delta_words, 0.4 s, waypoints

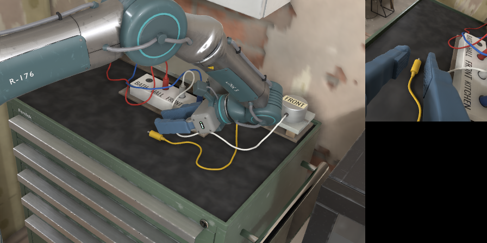R 19 692 935, -79 49 37, 43 0 90, 28. Base. Camera 753, 5 60 80, 100 -8 0

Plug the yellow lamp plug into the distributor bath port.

R left 2 down 19 near 1 tipaway 3 cw 5 tipleft 5 B500500500
